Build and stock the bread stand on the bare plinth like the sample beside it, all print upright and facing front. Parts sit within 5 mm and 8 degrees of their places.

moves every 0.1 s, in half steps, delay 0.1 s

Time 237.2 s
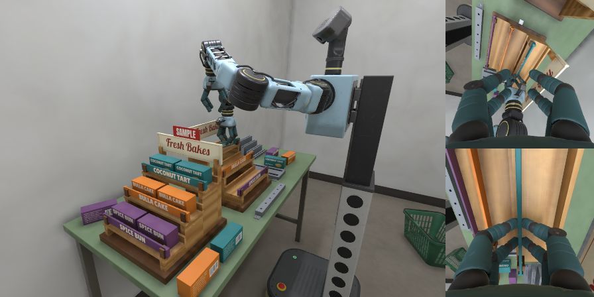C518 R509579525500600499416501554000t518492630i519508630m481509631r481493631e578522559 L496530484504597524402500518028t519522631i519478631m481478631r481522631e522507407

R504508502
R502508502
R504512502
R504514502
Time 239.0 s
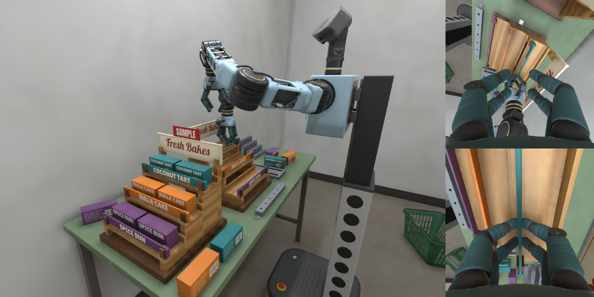C518 R509579525501600499416501554000t519492630i519508630m481508630r481492631e578522559 L496530484504597524402500518028t519522631i519478631m481478631r481522631e522507408

R506502506
R508502502
R510502500
R510502498
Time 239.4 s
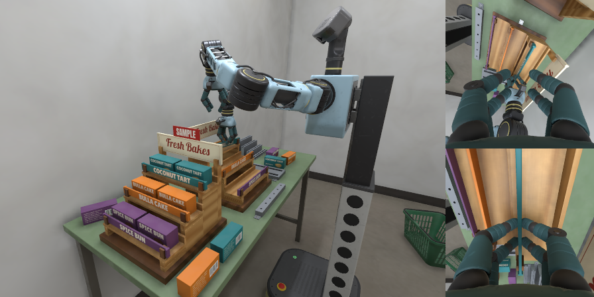C518 R509579526500600499416501554000t519492630i519508630m481508630r481492631e578522560 L496530484504597524402500518028t519522631i519478631m481478631r481522631e522507408

R510504498
hold
R506506498
R504506500
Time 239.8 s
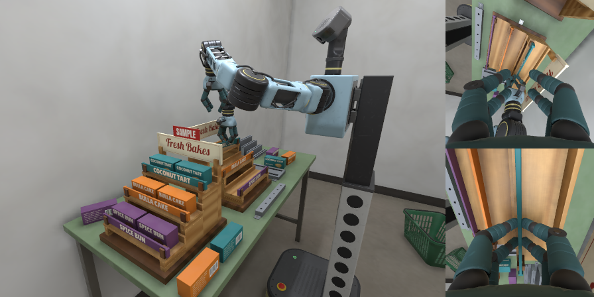C518 R509579526500600499416501554000t519492630i519508630m481508630r481492631e578522561 L496530484504597524402500518028t519522631i519478631m481478631r481522631e522507407

R502508500
hold
R502510500
R502512500
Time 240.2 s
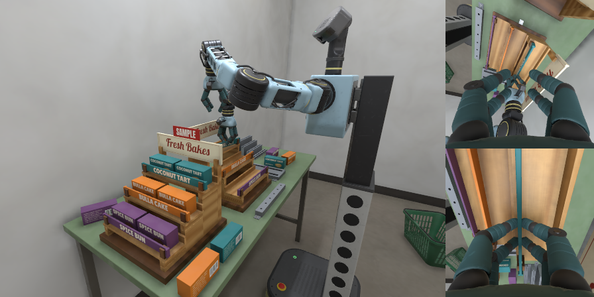C518 R509579526500600499416501554000t519492630i519508630m481508630r481492631e578522560 L496530484504597524402500518028t519522631i519478631m481478631r481522631e522507407

R502516500
hold
R502500500
hold
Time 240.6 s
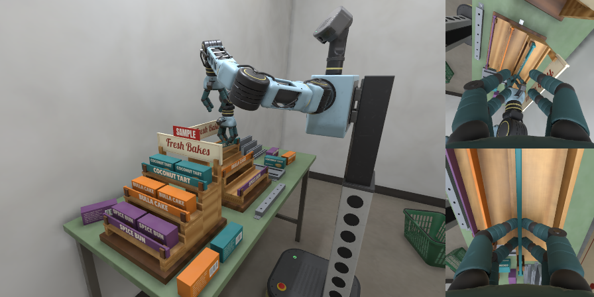C518 R509579526500600499416501554000t519492630i519508630m481508630r481492631e578522560 L496529484504597524402500518028t519522631i519478631m481478631r481522631e522507408

hold
hold
hold
hold
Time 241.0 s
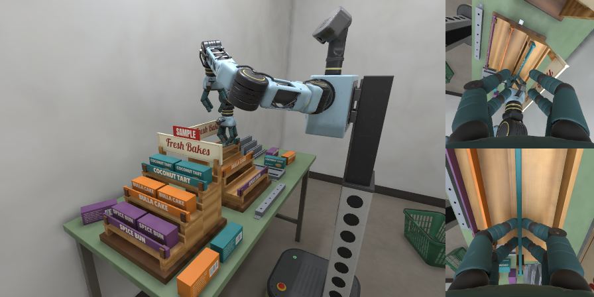C518 R509579526501600499416501554000t519492630i519508630m481508630r481492631e578522560 L496530484504597524402500518028t519522631i519478631m481478631r481522631e522507408

R504492500
R504482500
R504472500
R504468500
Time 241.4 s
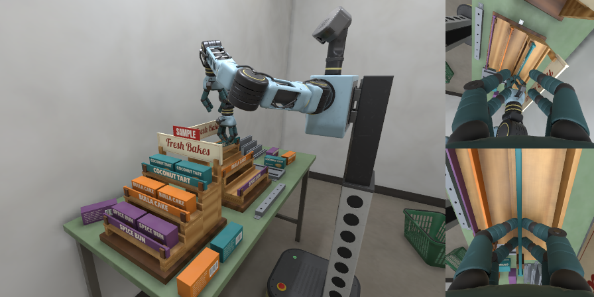C518 R509577525501600499416501554000t519492630i519508630m481508630r481492631e578522560 L496530484504597524402500518028t519522631i519478631m481478631r481522631e522507407

R506476500506500506500
R506486498512502510500
R506494498516502516500
R506496496518502518500
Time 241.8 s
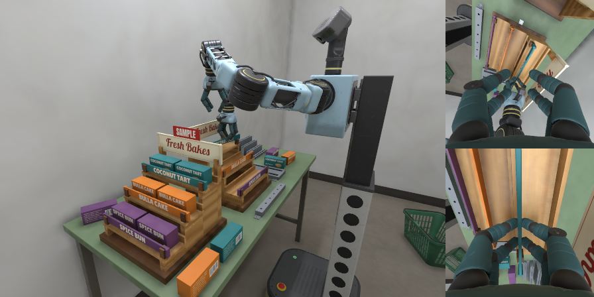C518 R509574525497600503416496555000t519492630i519508630m481508630r481492631e578520561 L496530484504597524402500518028t519522631i519478631m481478631r481522631e522507407

R508498496518500518500
R508498496518500518500
R508498496518502518500
R506498496518502518500
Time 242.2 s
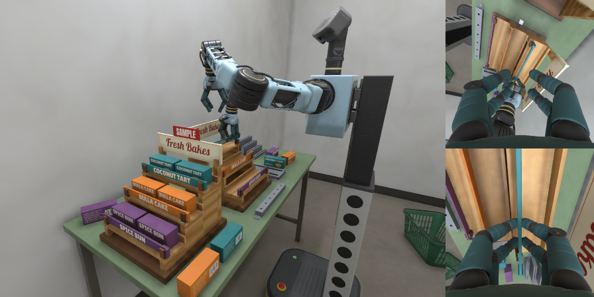C518 R510574525486598515418480554000t519492630i519508630m481508630r481492631e579519563 L496530484504597524402500518028t519522631i519478631m481478631r481522631e522507407

R506498496518502518500
R506498496518500516500
R506498496512500512500
hold
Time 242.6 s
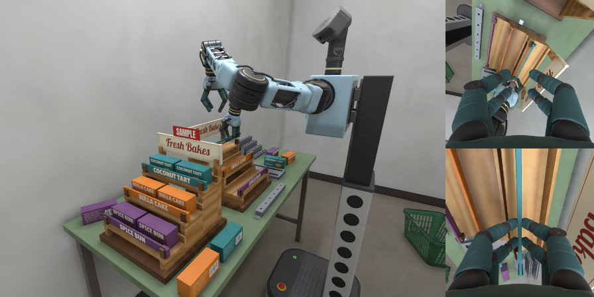C518 R510573524478595523420469552000t519492630i519508630m481508630r481492631e579518563 L496530484504597524402500518028t519522631i519478631m481478631r481522631e522507407

hold
hold
hold
R502502500
R504506500502500502500
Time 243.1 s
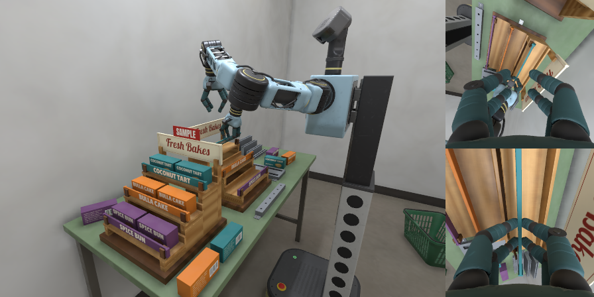C518 R510573524476594525421467552000t519492630i519508630m481508630r481492631e579517563 L496530484504597524402500518028t519522631i519478631m481478631r481522631e522507408

R504510500
R504512500e500498498
R504512500500500502500
R506510498
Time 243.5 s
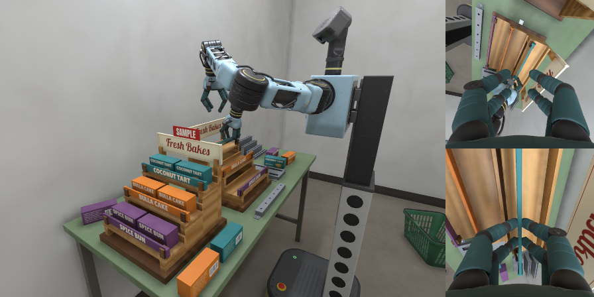C518 R510575524475593526421465551000t519492630i519508630m481508630r481492631e579517563 L496530484504597524402500518028t519522631i519478631m481478631r481522631e522508408

R510506498
R512504496
R510500496500500498500
R508500498498500492500
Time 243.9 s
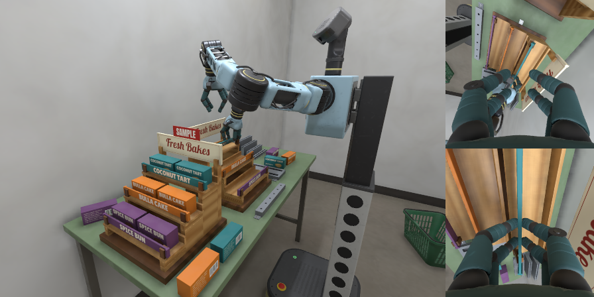C518 R511576524475593525422465551000t519492630i519508630m481508630r481492631e579517564 L496530484504597524402500518028t519522631i519478631m481478631r481522631e522508408

R504500500494500486500
R502500502490500480500
R500500502488500478500
R498500504486500478500
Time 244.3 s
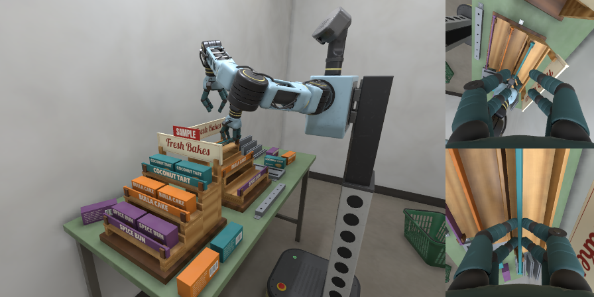C518 R511576524481596522420472553000t519492630i519508630m481508630r481492631e578518563 L496530484504597524402500518028t519522631i519478631m481478631r481522631e522508408

R498500504486500478500
R498500504486500478500
R498500504488500478500
R498504504488500480500
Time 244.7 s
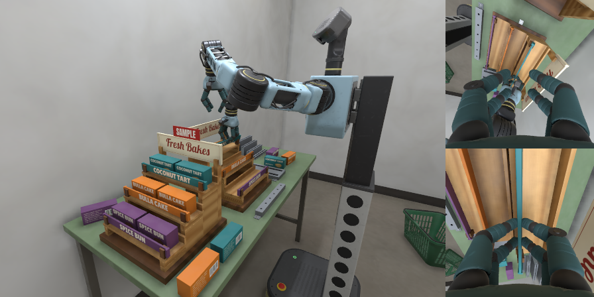C518 R510576524493599514417486554000t519492630i519508630m481508630r481492631e578519560 L496530484504597524402500518028t519522631i519478631m481478631r481522631e522508408

R498508504490500480500
R498512504492500486500
R500514502
R502516502
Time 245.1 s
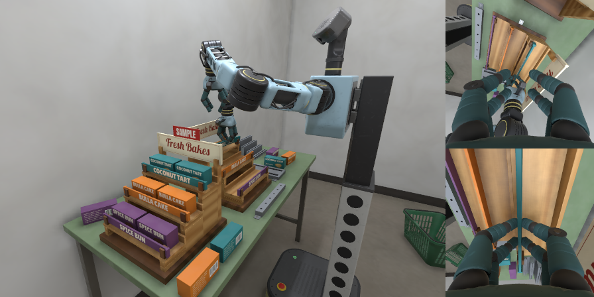C518 R509577525502600507417498555000t519492630i519508629m481508630r481492631e577520555 L496530484504597524402500518028t519522631i519478631m481478631r481522631e522508408

R504514502
R504516504
R502516504502500498500
R502518504
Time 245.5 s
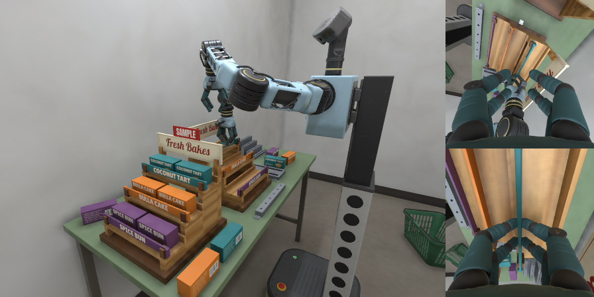C518 R509579525503600507416499555000t519492630i519508629m481508630r481492631e577521554 L496529484504597524402500518028t519522631i519478631m481478631r481522631e522508408

hold
hold
hold
R502514502
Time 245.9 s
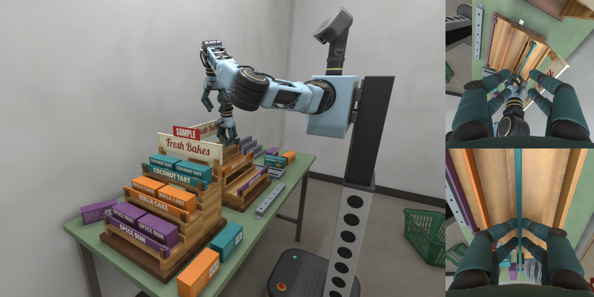C518 R509579525503600507416499555000t519492630i519508629m481508630r481492631e576522553 L496530484504597524402500518028t519522631i519478631m481478631r481522631e522508408

R502512502
R500508502
R500506502
R498504502
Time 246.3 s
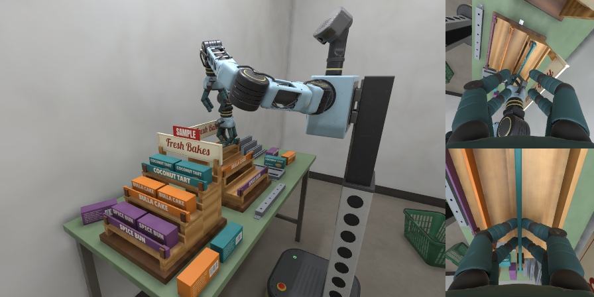C518 R508579525504600507416499555000t518492630i519508629m481508630r481492631e576522552 L496530484504597524402500518028t519522631i519478631m481478631r481522631e522508408

R498502502
R498500502
R502502500
R506498500
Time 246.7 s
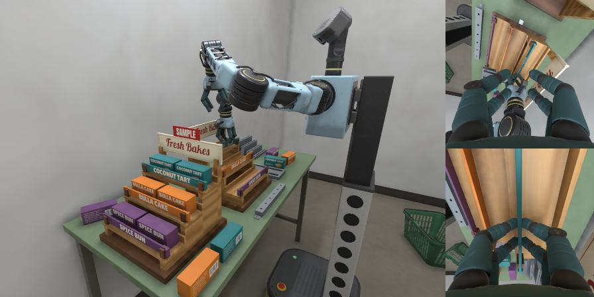C518 R508579525504600507416500555000t518492630i519508629m481508630r481492631e576522552 L496530484504597524402500518028t519522631i519478631m481478631r481522631e522508408

R510498498
R510498498
R510500498
R508502498
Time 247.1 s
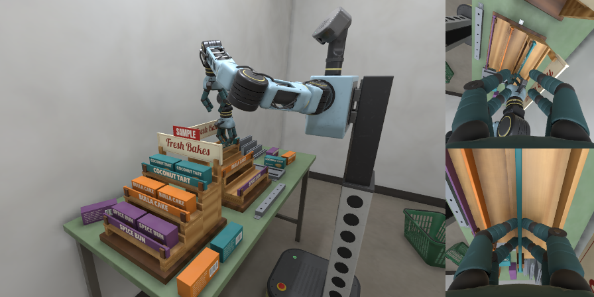C518 R508579524504600507416499555000t518492630i519508630m481508630r481492631e576522553 L496530484504597524402500518028t519522631i519478631m481478631r481522631e522508408

R506502500
R504502502
R502502504
R502502504
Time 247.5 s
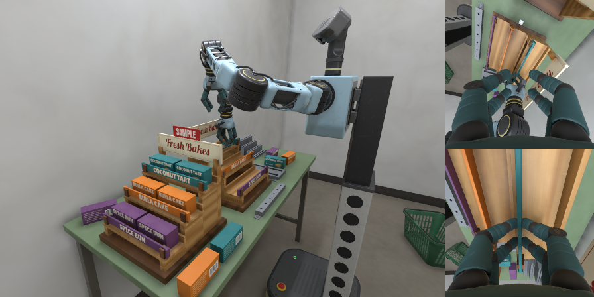C518 R509580524504600508416499555000t518492630i519508630m481508630r481492631e576522553 L496530484504597524402500518028t519522631i519478631m481478631r481522631e522508408

R502504502
R504506502
hold
hold
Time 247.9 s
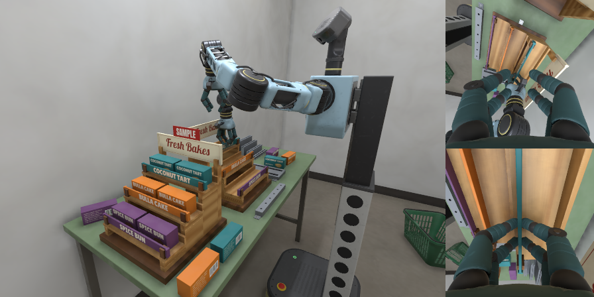C518 R508580525504600508416499555000t518492630i519508630m481508630r481492631e576522552 L496530484504597524402500518028t519522631i519478631m481478631r481522631e522508408

hold
Rt500512494i500481490m500481490r500519489
Rt500505498i500492497m500492497r500508497
Rt500499500i500501500m500501500r500499500
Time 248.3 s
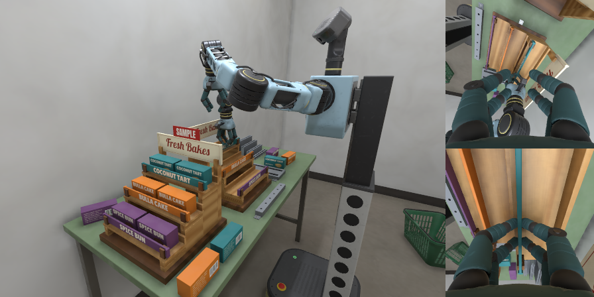C518 R509581525504600508416499555000t518492630i519508630m481508630r481492631e576522552 L496530484504597524402500518028t519522631i519478631m481478631r481522631e522508408

Rt500497500i500503500m500503500r500497500
Rt500496500i500505500m500504500r500495500
Rt500496500m500504500
Ri500502500r500496500
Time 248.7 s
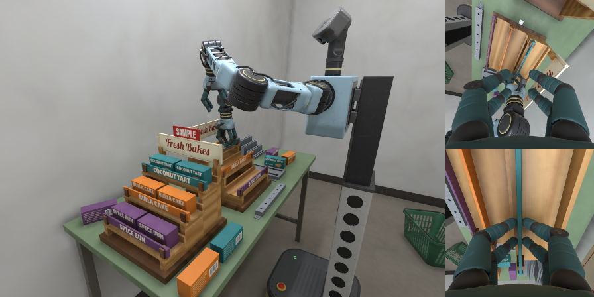C518 R509581525504600508416499555008t518488630i519512630m481512631r481489631e576522553 L496530484504597524402500518028t519522631i519478631m481478631r481522631e522508408

Rt500498500i500502500m500503500r500497500
Rt500498500r500497500
R504486500t500498501i500502501
R504470502t500495501i500505501m500504500r500495500
R510454508t500484500i500517500m500516500r500484500
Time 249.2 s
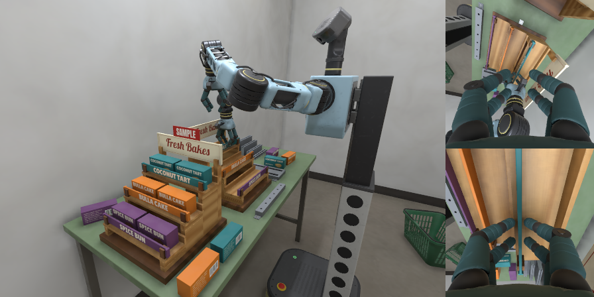C518 R508580525504600507416499555013t518485630i519515630m481515631r481485631e576522553 L496530484504597524402500518028t519522631i519478631m481478631r481522631e522508408

R518444520t500479500i500522500m500521500r500479500e504468532
R538448546i500518500
R558458572498500500500m500511500
R580476600
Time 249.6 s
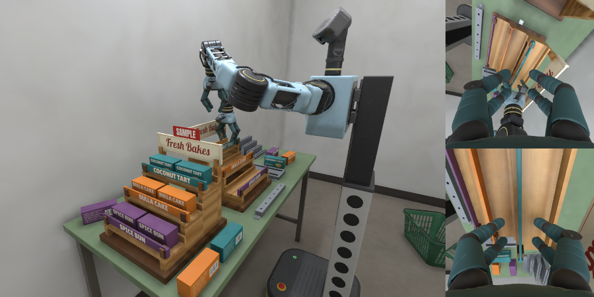C518 R510573527503600508416499555050t518466631i519533631m481532631r481468631e577518558 L496530484504597524402500518028t519522631i519478631m481478631r481522631e522508408

R593492618498500500500
R601508626498500500500
R605524628498500500500
R605540626496500498500e607518614
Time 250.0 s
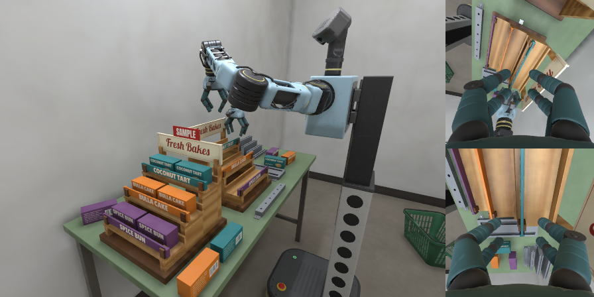C518 R523570544502600506416498555057t518463631i519536631m481536631r481463631e587519581 L496530484504597524402500518028t519522631i519478631m481478631r481522631e522508408

R603552622496498498500
R605552620496498498500
R607542622
R611530626498500500500
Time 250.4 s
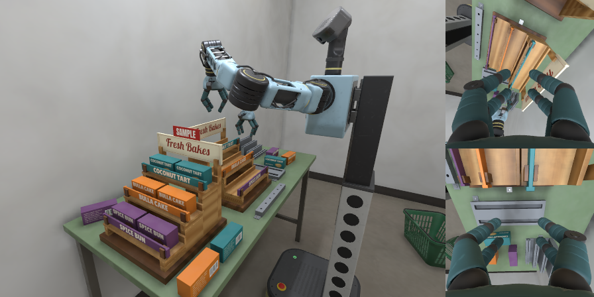C518 R539577564502600504416499554057t518463631i519537631m481537631r481463631e605522599 L496530484504597524402500519028t519522631i519478631m481478631r481522631e522507407

R611518628498500500500
R611514628498500500500
R611514628498500500500e634492527
R609520628e628490515
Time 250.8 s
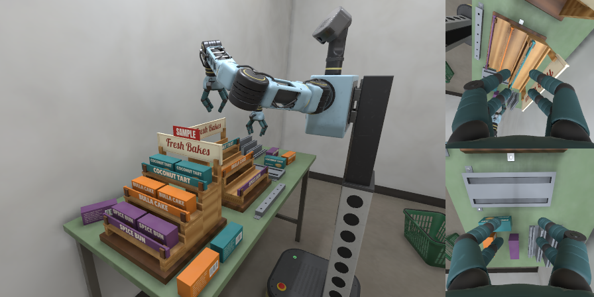C518 R556581584501600503416499554057t518463631i519537631m481537631r481463631e628523609 L496530484504597524402500519028t519522631i519478631m481478631r481522631e522507407

R609526626498500500500e622490505
R607536624498500500500e610490498
R605548620498500500500
R594566610498500500500
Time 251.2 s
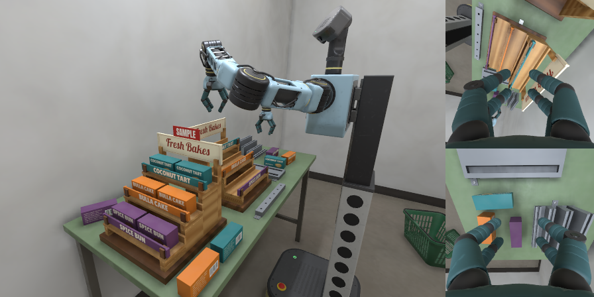C518 R573585605500600501416499554057t518463631i519537631m481537631r481463631e649521611 L496530484504597524402500518028t519522631i519478631m481478631r481522631e522507407

R584586600
R566596576500500500500
R548598554
R528584530
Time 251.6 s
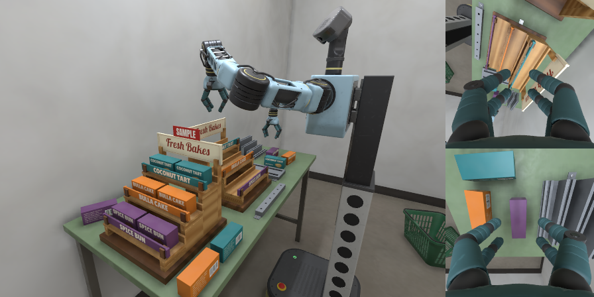C518 R587598622500600500416500554057t518463631i519537631m481537631r481463631e660522609 L496529484504597524402500518028t519522631i519478631m481478631r481522631e522507407

R516564514
R506538504
R504520500
hold
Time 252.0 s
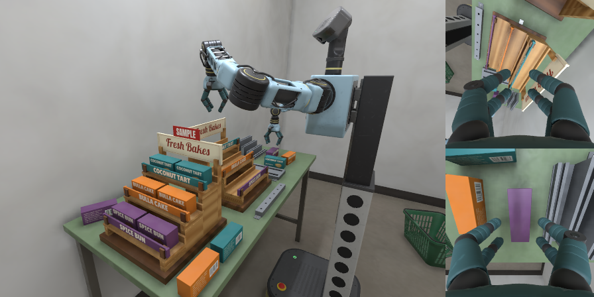C518 R591610626500600500416500554057t518463631i519537631m481537631r481463631e659525609 L496530485504597524402500518028t519522631i519478631m481478631r481522631e522507407

hold
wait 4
R500498496
hold
R500500496
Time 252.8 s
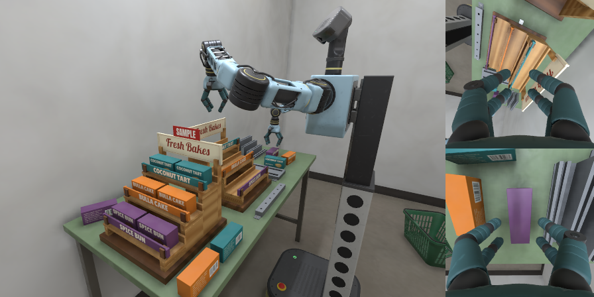C518 R591611626500600500416500554057t518463631i519537631m481537631r481463631e659525609 L496530484504597524402500518028t519522631i519478631m481478631r481522631e522507407

hold
R500500498
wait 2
R500512498
R500528498
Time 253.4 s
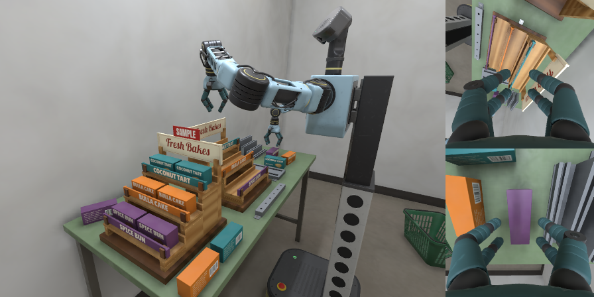C518 R590611625500600500416500554057t518463631i519537631m481537631r481463631e659525609 L496530484504597524402500518028t519522631i519478631m481478631r481522631e522507407

R500548500
R500560500t500501500i500499500m500499500r500501500
R502558500t500504500i500493500m500493500r500507500
R502548498t500501500i500499500m500499500r500501500
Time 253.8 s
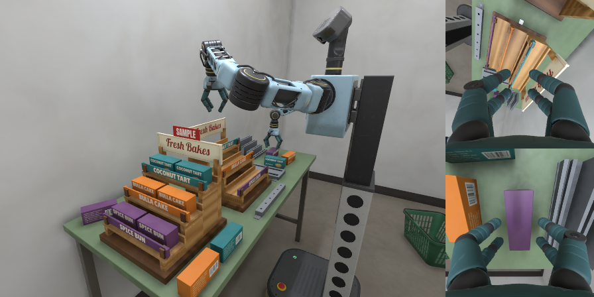C518 R590619626500600500416500554057t518463631i519536631m481536631r481463631e656529609 L496530484504597524402500518028t519522631i519478631m481478631r481522631e522507407

R502530498500500502500t500504499i500493499m500493499r500507499
R502514498t501500500i500501500m500501500r500499500
Rt500500501
Rt500505500i500495500m500495500r500500501
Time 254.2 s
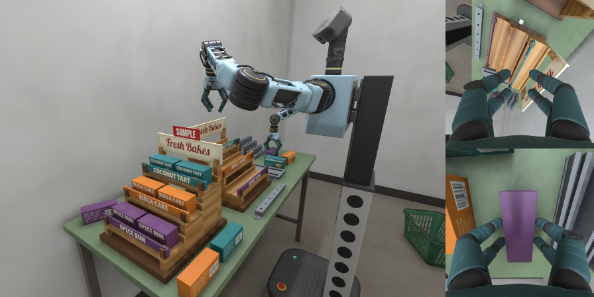C518 R590624626500600500416500554049t519467631i519532631m481532631r481468631e655530609 L496530484504597524402500518028t519522631i519478631m481478631r481522631e522507407

Rt500505500i500495500m500495500r500500501
Rt500505500
Rt500501500i500499500m500499500r500502500
Rt500505499i500493499m500494499r500508499
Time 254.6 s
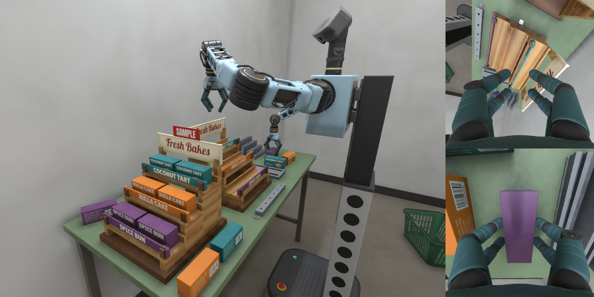C518 R590624626500600500416500554045t519469631i519530631m481530631r481467632e655530609 L496530484504597524402500518028t519522631i519478631m481478631r481522631e522507407

Rt500509498i500487497m500488497r500514497
Rt500511497i500484496m500485496r500515496
Rt500510498r500514497
Rr500513497
Rm500486497
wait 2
R502482498
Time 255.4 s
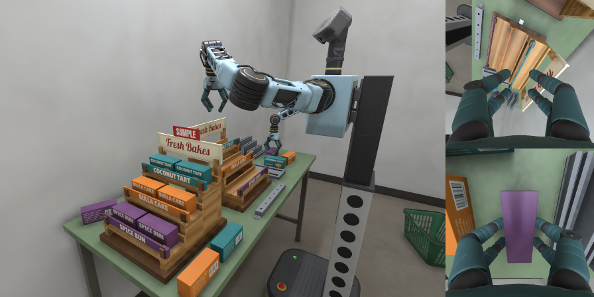C518 R590624626500600500416500554042t519471631i519529631m481528631r481470631e655530609 L496530484504597524402500518028t519522631i519478631m481478631r481522631e522507407

R500464498
R498436494
R494416484502500502500
R486402464502500504500
